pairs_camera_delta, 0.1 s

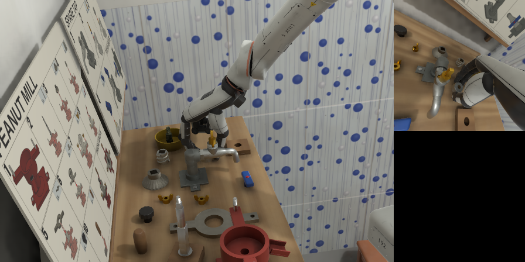R 24 58 1215, 9 87 48, -96 -6 28, 29, tips 21 41 176, 34 90 178, 9 91 178, -14 57 93, -30 56 84. Base. Camera 668, -9 -87 -49

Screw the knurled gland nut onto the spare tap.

position x=+0 y=-1 z=-1 grip=-16 thumb thumb_x=+2 thumb_y=+19 thumb_z=-5 index index_x=-1 index_y=-5 index_z=-2 middle middle_x=+0 middle_y=-7 middle_z=-3 ring ring_x=+0 ring_y=+0 ring_z=-3 little little_x=+1 little_y=+0 little_z=-3 | base forward=+0 left=+0 turn_left=+0.0
